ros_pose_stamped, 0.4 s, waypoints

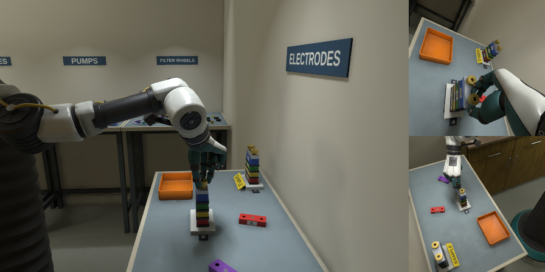R 480 -554 140, 0 0 -100, 87 50 0, 24, tips 16 26 124, 25 65 126, 7 65 125, -11 43 56, -22 42 51. Base. Camera 110 -1108 432, 54 80 -26, 83 -56 0
pose: {position: {x: 0.4799, y: -0.5545, z: 0.1399}, orientation: {x: 0.501, y: 0.865, z: 0.001, w: 0.001}}
gripper: {position: 0.0237}
thumb: {thumb_x: 0.0157, thumb_y: 0.0262, thumb_z: 0.1241}
index: {index_x: 0.0247, index_y: 0.0649, index_z: 0.1257}
middle: {middle_x: 0.0067, middle_y: 0.0649, middle_z: 0.1255}
ring: {ring_x: -0.0105, ring_y: 0.0426, ring_z: 0.0558}
little: {little_x: -0.0219, little_y: 0.0418, little_z: 0.0510}
base: {forward: 0.0000, left: 0.0000, turn_left: 0.000}

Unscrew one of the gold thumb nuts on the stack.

pose: {position: {x: 0.4781, y: -0.5541, z: 0.1407}, orientation: {x: 0.750, y: 0.661, z: 0.003, w: 0.001}}
gripper: {position: 0.0260}
thumb: {thumb_x: 0.0157, thumb_y: 0.0251, thumb_z: 0.1241}
index: {index_x: 0.0245, index_y: 0.0664, index_z: 0.1257}
middle: {middle_x: 0.0067, middle_y: 0.0667, middle_z: 0.1255}
ring: {ring_x: -0.0107, ring_y: 0.0428, ring_z: 0.0555}
little: {little_x: -0.0214, little_y: 0.0418, little_z: 0.0509}
base: {forward: -0.0001, left: 0.0000, turn_left: 0.000}
